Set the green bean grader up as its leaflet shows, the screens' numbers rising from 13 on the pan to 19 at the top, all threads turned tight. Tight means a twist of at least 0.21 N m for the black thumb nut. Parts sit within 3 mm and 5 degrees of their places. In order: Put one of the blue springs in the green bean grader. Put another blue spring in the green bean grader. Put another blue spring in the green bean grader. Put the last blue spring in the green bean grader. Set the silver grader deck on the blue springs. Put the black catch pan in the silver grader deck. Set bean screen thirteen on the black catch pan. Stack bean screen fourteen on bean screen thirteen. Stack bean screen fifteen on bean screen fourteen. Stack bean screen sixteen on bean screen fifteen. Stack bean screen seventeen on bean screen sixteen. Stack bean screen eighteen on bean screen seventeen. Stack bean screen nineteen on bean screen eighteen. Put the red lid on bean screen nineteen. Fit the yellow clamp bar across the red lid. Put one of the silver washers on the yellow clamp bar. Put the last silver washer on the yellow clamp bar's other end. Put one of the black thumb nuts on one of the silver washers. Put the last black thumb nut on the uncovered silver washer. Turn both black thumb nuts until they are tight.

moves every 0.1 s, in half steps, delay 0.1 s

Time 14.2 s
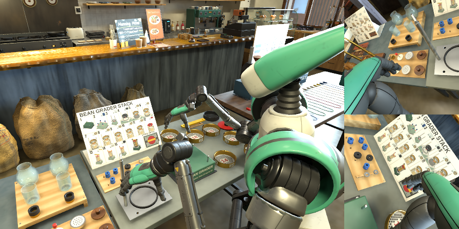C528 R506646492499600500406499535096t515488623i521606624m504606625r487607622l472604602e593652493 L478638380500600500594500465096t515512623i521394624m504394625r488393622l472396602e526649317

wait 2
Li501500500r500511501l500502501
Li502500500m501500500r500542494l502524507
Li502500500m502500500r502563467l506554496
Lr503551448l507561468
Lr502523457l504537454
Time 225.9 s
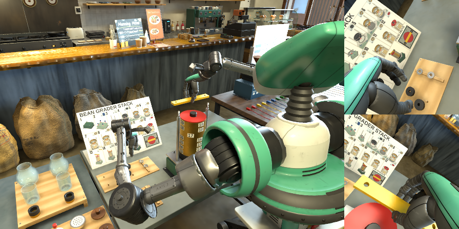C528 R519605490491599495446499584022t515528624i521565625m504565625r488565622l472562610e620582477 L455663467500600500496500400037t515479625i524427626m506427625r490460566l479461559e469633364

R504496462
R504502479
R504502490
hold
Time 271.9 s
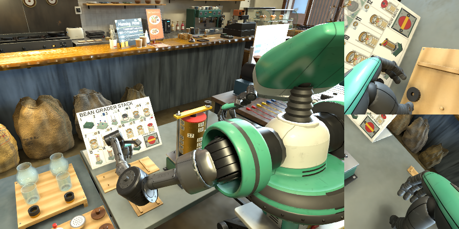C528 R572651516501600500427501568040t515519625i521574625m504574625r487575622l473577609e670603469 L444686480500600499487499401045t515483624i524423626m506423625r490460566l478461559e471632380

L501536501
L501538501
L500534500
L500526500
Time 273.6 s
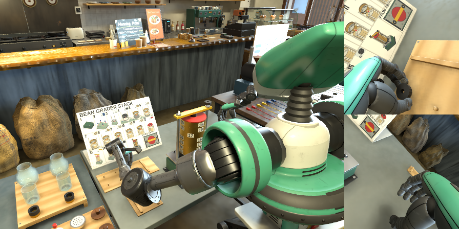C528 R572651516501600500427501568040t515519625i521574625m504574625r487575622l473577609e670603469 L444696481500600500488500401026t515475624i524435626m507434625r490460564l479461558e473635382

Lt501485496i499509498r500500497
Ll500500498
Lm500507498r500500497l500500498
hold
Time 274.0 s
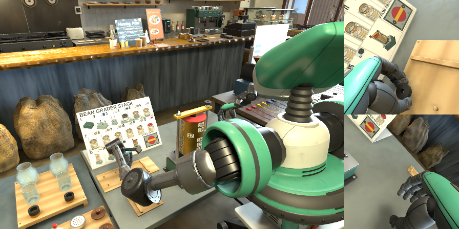C528 R572651516501600500427501568040t515519625i521574625m504574625r487575622l473577609e670603469 L444696481500600500488500401025t515474624i524435626m506434625r490460561l479460555e473635382

Rt500497500i500505501m500502500r500499499 Lr500499497l500499498
Rt500487501i501515502m500510501r501487494l501494499
Rt500477500i502521501m501521501r502470476l504476491
Rt500474499i502525498m502527500r502468457l506462470 Lr500499498l500499498
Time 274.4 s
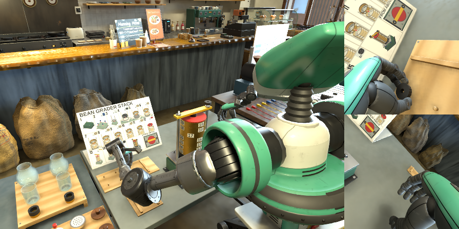C528 R572651516501600500427501568048t515515625i521580627m504577626r488571620l473575609e670603469 L444696481500600500488500401025t515474624i524435626m506434625r490459558l478460553e473635382

Rt500481497m502522498r504481454l505471457
Rt500490498i501509498m501512499r501496471
Rt500496499r500500488l501500483 Lr499498499
Rm500501500r500501497l501500495
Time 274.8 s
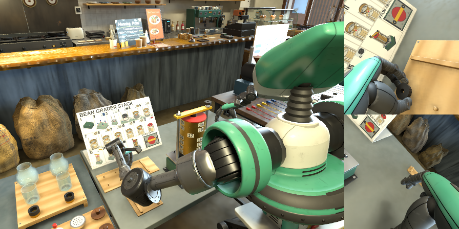C528 R572651516501600500427501568096t515489623i523605625m506605625r490540570l479538567e670603469 L444696481500600500488500401025t515474624i524435626m506434625r490458556l478459551e473635382

Rr500500498
Rl500500498
R497494497500496500500t500510502i500495501m500495500l500501497 L500492500
R489484494500488500500t500516502i500489501m500490500 L500476500
R477470489501480501500t500515501i500489500m500488500 L506452500
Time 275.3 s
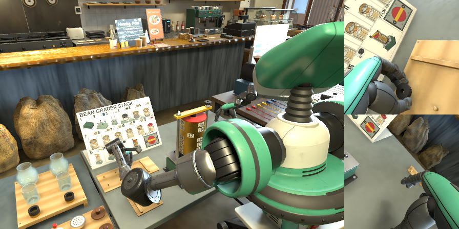C528 R572650516501600500426501567096t515490623i524604625m506605625r490540566l479538561e669603469 L444696481500600500488500401025t515474624i524435626m506434625r489457556l478458551e473635382

R466456483501472501500t500511500i500493499m500488500 L517430497e479478476
R457444481500466500500t500509499i500492499m500488500 L530416493500502500500
R453440479500462500500t500512500i500488500m500488500 L542408491
R453438479499460501500t500512500i500488500m500488500 L552406490499502499500
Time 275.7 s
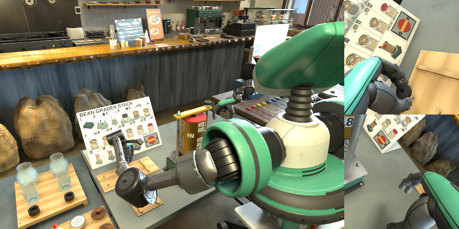C528 R566642513501600501415500552068t515507625i524591625m506589625r490540566l479539560e666601471 L448683480500600500488500401025t515474624i524435626m506434625r489457556l478458551e470631378

R453438479499460501500t500504500i500488500m500489500e459480519 L556406488499502499500
R453438479500460500500t500502500i500495500m500495500 L558408487500502497500
R453438479500462500500t500502500i500496500m500496500 L558408487500502497500
R452438478500462500500i500498500 L556406488
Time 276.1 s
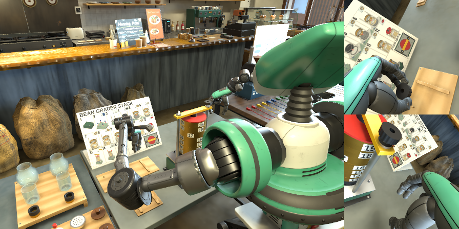C528 R556629509501600500403500526045t515516624i524576625m506576625r490540566l479539560e657597475 L459664478500600500486500401025t515474624i524435626m506434625r489457556l478458551e466627372

R452438478499460501500i500497500m500498500 L556404488499502499500
R454438478499460501500t500510498i500493499m500494498r500500498l500500498 L558404489
R459438476501460501500t500501500i501500500m501500500r499500500l500500499 L558406489
R463440472501462501500i500502500m500502500l500500501 L555406489
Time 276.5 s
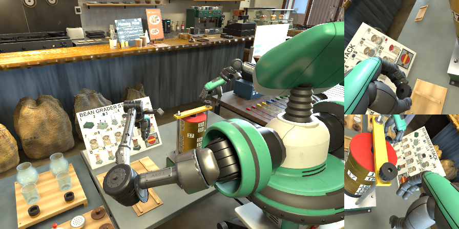C528 R546617504500600500400500497037t515520624i524572625m506573625r490540566l479539559e644594478 L471644475500600500485500401025t515474624i524435626m506434625r489457556l478458551e464622372

R471442466500462500500r500500501l500500501 L556406488
R484450459500462500500e460474500 L556406488
R499462452499464501500e484482499 L559406488
R511478455499470501500 L561406487
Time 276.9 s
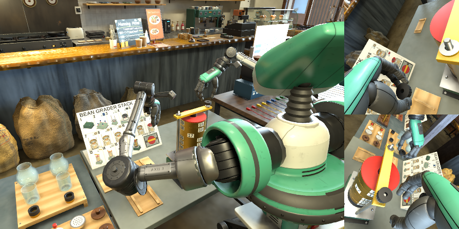C528 R540605497500600501405500470040t515520625i524574625m506575625r490540566l478539560e634589479 L482625473500600500485500401025t515474624i524435626m506434625r489457556l478458551e463618377

R514494466500478500500 L566410487
R511502480500486500500 L569418487500498500500
R506504491 L571432485499496499500
R501502496499498499500 L563448487
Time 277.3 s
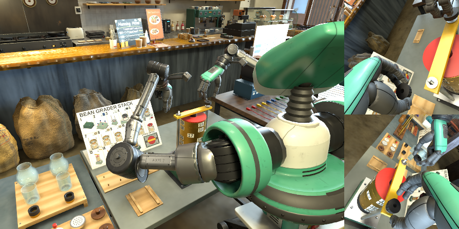C528 R542602490499600501411500454040t515519625i524574625m506575625r490540566l479539560e634589479 L495606470500600500486500401025t515474624i524435626m506434625r489457556l478458551e464612387

L549468490500498500500
L532484493e502486513
L517494497e496486499
L507496499e496488496
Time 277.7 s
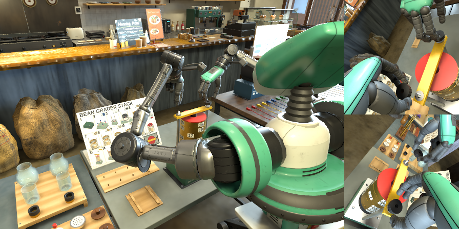C528 R542603489500600500412500453040t515519625i524574625m506575625r490540566l479539560e634589479 L506599468500600500488500401025t515474624i524435626m506434625r489457556l478458551e466608394

L501498499500500497500
hold
L500500500
hold
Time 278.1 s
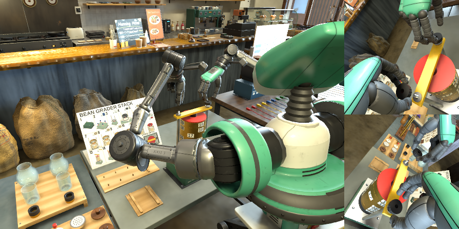C528 R542603489500600500412500453040t515519625i524574625m506575625r490540566l479539560e634589479 L507599467501600500488500401025t515474624i524435626m506434625r489457556l478458551e465607393

hold
R494514503t500501500i500498500m500498500 L501516499500500503500
R489526503t500505499 L501534496501500504500
R490534502t500501500i500499500 L501540496
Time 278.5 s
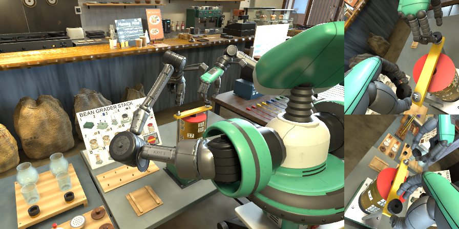C528 R541605490500600500412500453039t515520624i524573625m506574625r490540566l479539560e633589479 L507601467500600500488500401025t515474624i524435626m506434625r489457556l478458551e465607393

R494530500 L500530497
R500518500 L500516500
L501506499499500501500
hold
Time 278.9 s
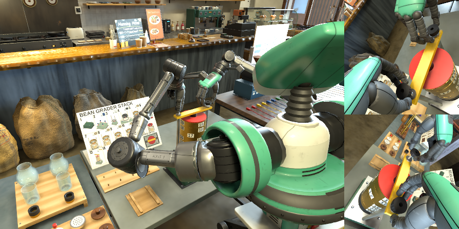C528 R540610490500600500412500453037t515521624i524573625m506573625r490540566l479539560e633592479 L507606467499600500488500401025t515474624i524435626m506434625r489457556l478458551e464610389

R500500500
L500500500
L499504501
L500508500
L500510500
